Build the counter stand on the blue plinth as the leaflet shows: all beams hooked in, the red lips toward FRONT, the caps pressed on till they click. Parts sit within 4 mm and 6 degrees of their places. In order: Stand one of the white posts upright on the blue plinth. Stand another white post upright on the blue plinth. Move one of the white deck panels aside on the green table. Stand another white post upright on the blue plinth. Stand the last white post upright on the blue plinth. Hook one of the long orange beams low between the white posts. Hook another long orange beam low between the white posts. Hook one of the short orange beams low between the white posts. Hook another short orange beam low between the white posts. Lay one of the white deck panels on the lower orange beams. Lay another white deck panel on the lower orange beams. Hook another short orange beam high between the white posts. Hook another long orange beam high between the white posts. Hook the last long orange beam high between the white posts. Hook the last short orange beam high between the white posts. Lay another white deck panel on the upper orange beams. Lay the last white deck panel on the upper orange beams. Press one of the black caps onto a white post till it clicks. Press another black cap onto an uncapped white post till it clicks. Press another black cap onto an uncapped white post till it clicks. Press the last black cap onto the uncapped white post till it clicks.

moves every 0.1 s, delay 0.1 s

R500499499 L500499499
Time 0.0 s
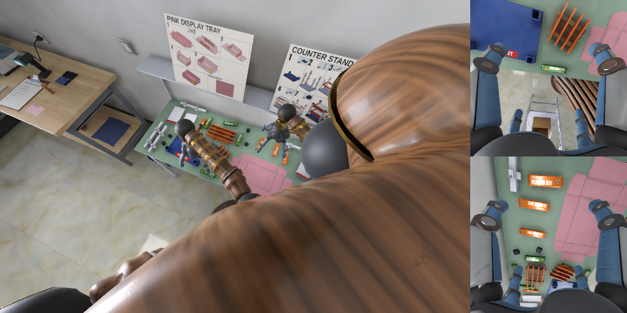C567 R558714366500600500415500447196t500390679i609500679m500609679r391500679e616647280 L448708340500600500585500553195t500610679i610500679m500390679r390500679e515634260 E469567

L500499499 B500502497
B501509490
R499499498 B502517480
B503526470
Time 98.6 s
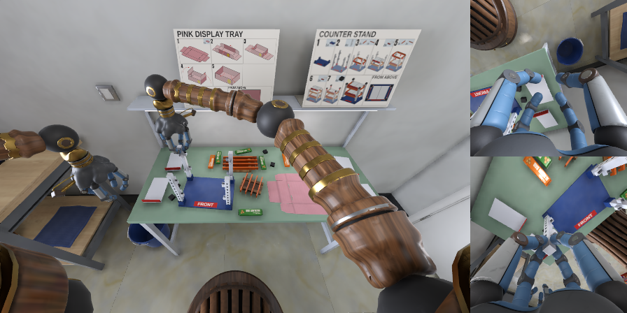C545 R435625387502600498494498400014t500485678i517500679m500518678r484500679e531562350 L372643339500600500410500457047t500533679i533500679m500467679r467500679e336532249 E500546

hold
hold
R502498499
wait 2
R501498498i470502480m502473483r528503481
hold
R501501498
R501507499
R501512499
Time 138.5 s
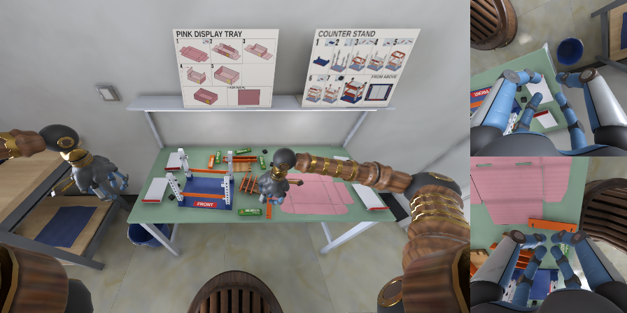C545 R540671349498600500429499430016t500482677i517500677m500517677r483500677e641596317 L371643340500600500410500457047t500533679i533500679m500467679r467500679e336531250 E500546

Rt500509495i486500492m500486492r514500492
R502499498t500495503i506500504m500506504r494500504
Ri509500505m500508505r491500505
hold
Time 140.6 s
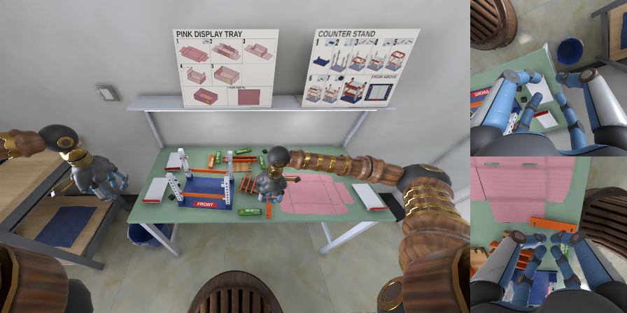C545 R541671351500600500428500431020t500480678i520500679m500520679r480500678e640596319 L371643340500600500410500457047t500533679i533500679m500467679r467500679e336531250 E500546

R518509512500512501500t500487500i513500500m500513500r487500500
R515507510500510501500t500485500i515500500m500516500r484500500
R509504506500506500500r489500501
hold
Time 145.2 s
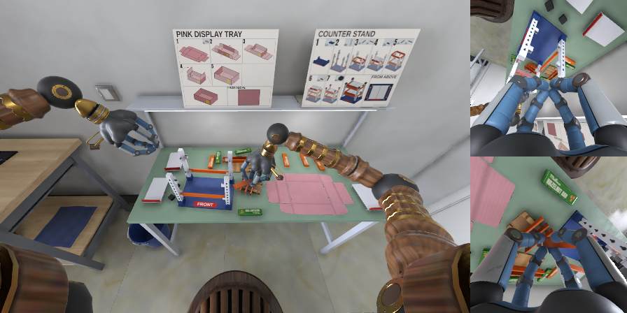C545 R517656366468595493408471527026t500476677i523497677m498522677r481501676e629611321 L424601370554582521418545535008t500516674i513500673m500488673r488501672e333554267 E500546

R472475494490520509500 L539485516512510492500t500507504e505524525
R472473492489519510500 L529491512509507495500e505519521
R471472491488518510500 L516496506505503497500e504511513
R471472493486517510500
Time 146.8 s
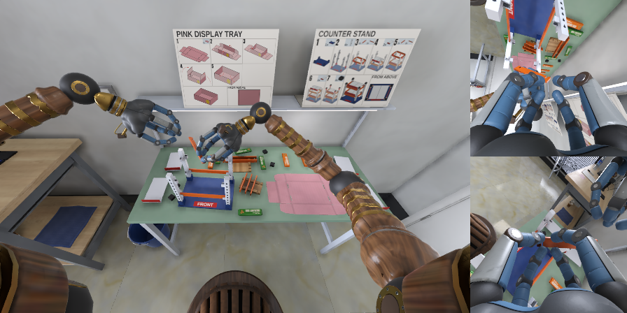C545 R465613365419550469481527594026t500476677i522497677m498522677r481501676e600621333 L439595377565572525429546553029t500525679i524500679m500476679r476500679e335561274 E500546

R489491500491504503500
hold
hold
hold
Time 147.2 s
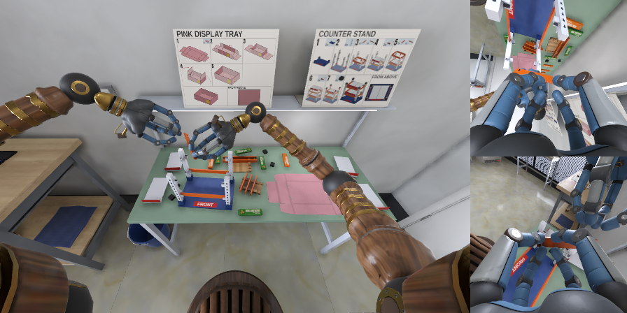C545 R461610365416544468485538591026t500476677i522497677m498522677r481501676e598622333 L439595377565572525429546553029t500525679i524500679m500476679r476500679e335561274 E500546

L506502501502503498500
L511506502503506497500
L513510503502504498500
L514512504
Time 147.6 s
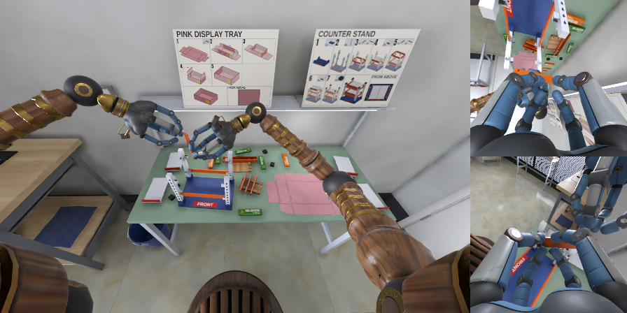C545 R461610365416544468485537591026t500476677i522497677m498522677r481501676e598622333 L442597378568570523433546558029t500525679i524500679m500476679r476500679e336567277 E500546

L516513503
L515511502
L509507501e503502508
Le501497503
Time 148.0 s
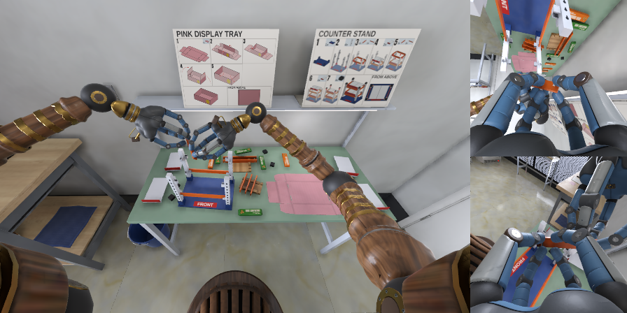C545 R461610365416544468485537591026t500476677i522497677m498522677r481501676e598622333 L448603380568569523433547558029t500525679i524500679m500476679r476500679e337568281 E500546

hold
Lt500497500i498500500m500503500r503500500
Lt500495500i496500500m500505500r506500500
Lt500495500m500505500
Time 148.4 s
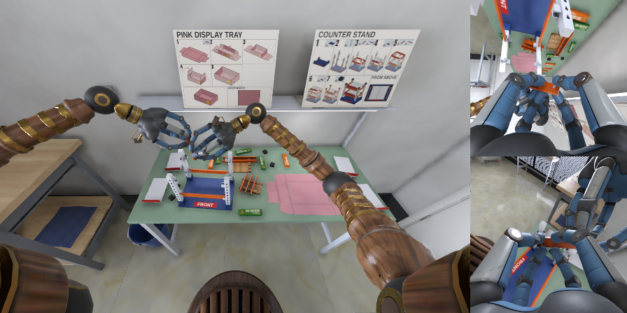C545 R461610365416544468485537591026t500476677i522497677m498522677r481501676e598622333 L448604380568569523433546558027t500523679i523500679m500477679r477500679e337568281 E500546

Lt500495500i495500501m500506500r506500500
Lt500495500i495500501m500506500r506500500
Lt500495500i495500500m500506500r506500500
Lt500499500i493500499m500501499r502500499
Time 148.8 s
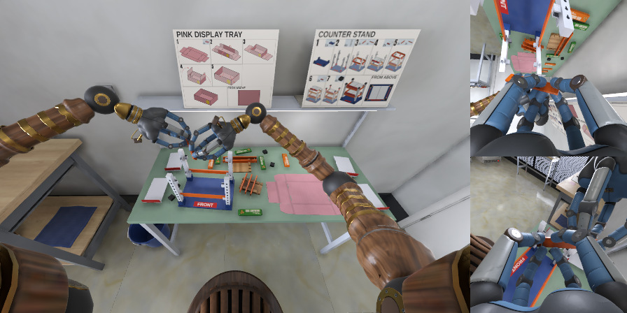C545 R461610365416544468485537591026t500476677i522497677m498522677r481501676e598622333 L448604380568569523433546558015t500517679i518500680m500482680r483500680e337568281 E500546

Lt500500499i493500499
Lt500494497i493500496m501509495r510500495
Lt500489495i487500492m501516492r517500492
Lt500486493i482499488m501521489r522501488
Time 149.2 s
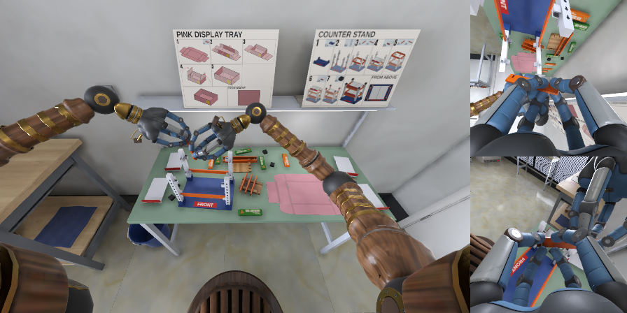C545 R461610365416544468485537591026t500476677i522497677m498522677r481501676e598622333 L448604380568569523433546558012t500515679i514501679m499484679r485499679e337568281 E500546

Li484497490r518503489
hold
Li485496491r517504490
hold
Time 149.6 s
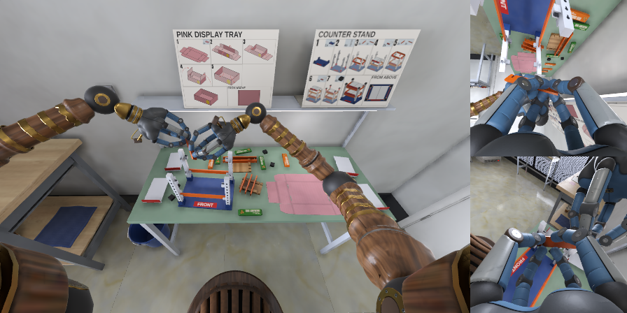C545 R461610365416544468484537591024t500478676i523496677m498521677r482500676e598622333 L448604380568569523433546558007t500514678i512502678m499487678r487498679e337568281 E500546

hold
Rt500499500i495504498m502496498r502500499 Li486496491m502517490r517505489
Rt500495501i501504500m502503500r495500501
Rt500490502i509504501m502511501r487500502
Rt500489502i512503501m502513502r484500503 Li486495491r517506489
Ri511502501m501512502r485499502
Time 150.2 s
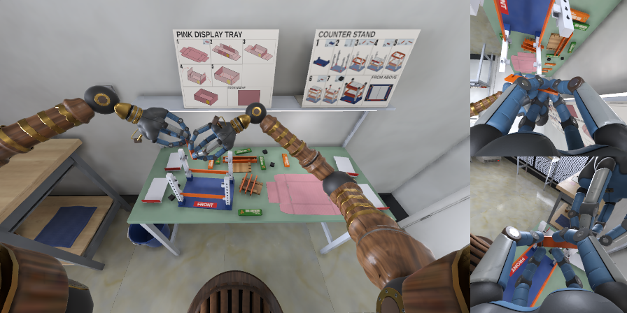C545 R461610365416544468485537591041t500469678i530500678m500529678r472500678e598622333 L448604380568569523433546558007t500514678i512502678m499487678r487498678e337568281 E500546

Ri505500500m500506501r492500501
Ri502500500r497500500 Li486494492m502516491r517507490
hold
R506496500r501500500
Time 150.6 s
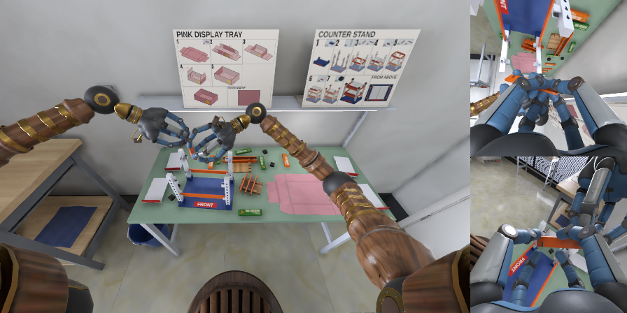C545 R461610365416544468485537591050t500466679i535500678m500535679r464500678e598622333 L448604380568569523433546558007t500514678i513502678m499487678r487498678e337568281 E500546

R516491504
R527488507501500500500e515493499
R535488507503499499500e519491498 Lt500488493i486493492m503516491r517508490
R542493502507497497500e522491495
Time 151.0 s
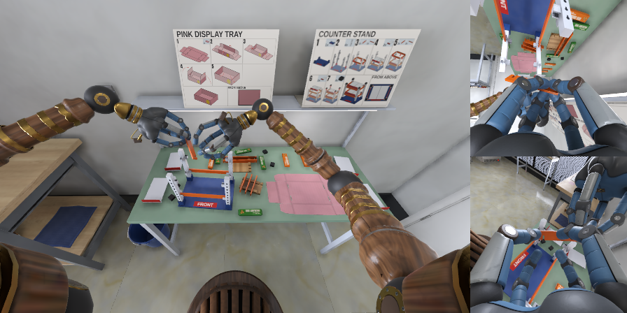C545 R471606368416545469485535592050t500466679i535500678m500535679r465500678e604619332 L448603380568569523433546558007t500514678i513502678m499487678r487498678e337568281 E500546

R550503494512495493500e529489491
R557512488516492490500e534490487 Li487492492r517509490
R560515486517490489500e534491484
R560515486517489489500e534490482
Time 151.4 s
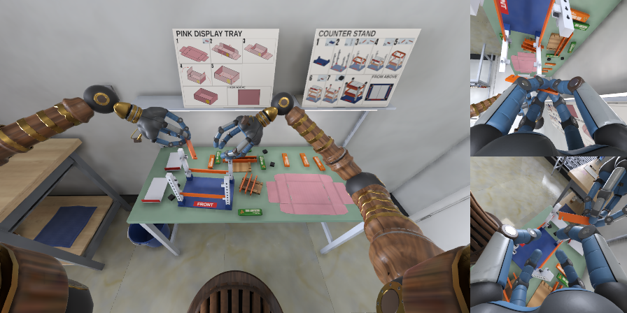C545 R495610365426561473478516596050t500466679i535500678m500535679r465500678e619616326 L448603380568569523433546558007t500514678i513502678m499487678r487498679e337568281 E500546

R560516485516488489500e532490481 Lm503516490r517510489
R560518485516488488500e530491480
R560518485515487488500e529491479
R559517484514486488500e528491478
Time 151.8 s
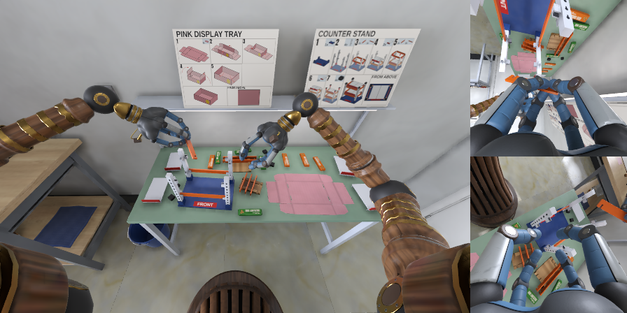C545 R522618359440577479463497593050t500466679i535500678m500535679r465500678e634614315 L448603380568569523433546558007t500514678i513502678m499487678r487499678e337568281 E500546

R559517485514486487500e531484476 Lt501487492i488491492m504516490r517511489
R559517485513485487500e537473473
R560518485512485487500e534476470
R560518484511485487500e526487469
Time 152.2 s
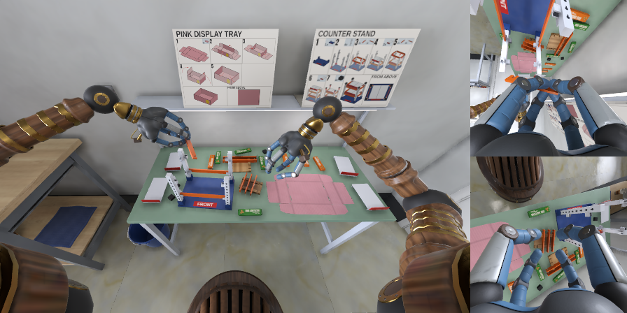C545 R548627354459590486443487581050t500466679i535500678m500535679r465500678e649606301 L448603380568569523433546558007t500514678i513502678m499487678r487499678e337568281 E500546

R559517484510484487500e522492468
R558517485509484487500e521492467
R558518485509484486500e520492465
R558518485508484486500e518493464
